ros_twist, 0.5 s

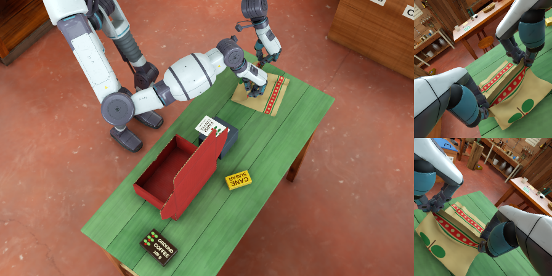R 698 68 93, -10 -2 -99, 92 37 -10, 0, tips 21 51 154, 28 66 156, 5 62 155. L 658 233 85, -11 -2 -99, -99 3 11, 0, tips 20 -42 152, 29 -58 153, 5 -57 152. Base. Camera 1159 -896 1565, -28 40 -87, 81 58 0

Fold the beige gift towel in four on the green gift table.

right_twist: {linear: {x: 0.091, y: 0.028, z: -0.067}, angular: {x: -0.07, y: 0.33, z: 0.11}}
right_gripper: {position: 0.000}
right_thumb: {thumb_x: 0.000, thumb_y: 0.000, thumb_z: 0.000}
right_index: {index_x: 0.000, index_y: 0.000, index_z: 0.000}
right_middle: {middle_x: 0.000, middle_y: 0.000, middle_z: 0.000}
left_twist: {linear: {x: 0.086, y: 0.028, z: -0.068}, angular: {x: -0.07, y: 0.32, z: 0.11}}
left_gripper: {position: 0.000}
left_thumb: {thumb_x: 0.000, thumb_y: 0.000, thumb_z: 0.000}
left_index: {index_x: 0.000, index_y: 0.000, index_z: 0.000}
left_middle: {middle_x: 0.000, middle_y: 0.000, middle_z: 0.000}
cmd_vel: {linear: {x: 0.000, y: 0.000}, angular: {z: 0.000}}
